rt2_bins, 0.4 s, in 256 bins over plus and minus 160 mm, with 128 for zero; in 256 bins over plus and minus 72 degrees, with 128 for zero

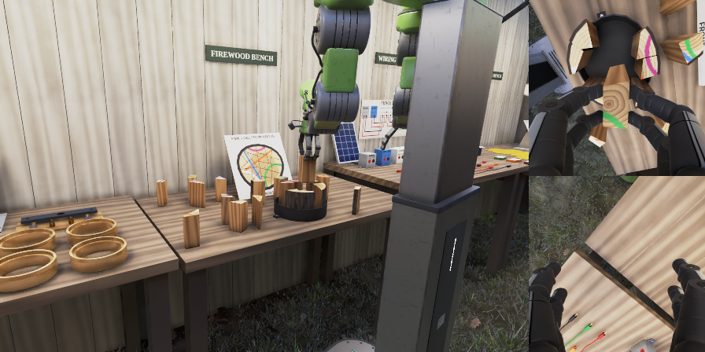R 276 -569 252, 0 0 -100, 81 58 0, 126, tips 18 -74 147, 18 74 147, -18 74 147, -18 -74 147. L 434 -123 236, 0 0 -100, 89 -46 0, 23, tips 19 18 146, 18 -21 146, -18 -22 146, -18 19 146. Base. Camera -432 888 484, 72 -65 -25, -66 -75 2

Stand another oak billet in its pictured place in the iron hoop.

0 128 128 128 128 128 128 0 128 128 128 128 128 128 128 128 128 128 128 128 130 127 116 129 129 128 239 128 128 128 128 128 128 128 128 128 128 129 129 128 128 128
